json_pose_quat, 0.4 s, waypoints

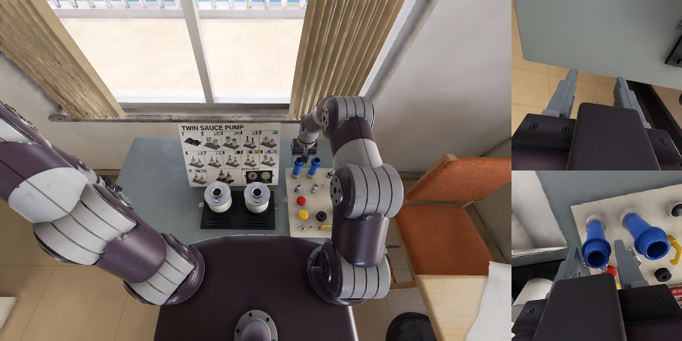R 517 -191 130, 0 -1 -100, -1 -100 1, 50. L 275 466 214, -1 -1 -100, 2 -100 1, 54. Base. Head 0 58. Camera 12 1 862, 53 0 -85, 0 -100 0
{"right": {"position": [0.517, -0.191, 0.130], "rotation": [0.003, 1.000, -0.003, -0.002], "gripper": 0.050}, "left": {"position": [0.275, 0.466, 0.214], "rotation": [0.006, 1.000, 0.012, -0.003], "gripper": 0.054}, "base": [0.000, 0.000, 0.000], "head": [0.001, 1.014]}

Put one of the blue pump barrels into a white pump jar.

{"right": {"position": [0.516, -0.191, 0.131], "rotation": [0.004, 1.000, -0.001, -0.003], "gripper": 0.000}, "left": {"position": [0.274, 0.466, 0.214]}}
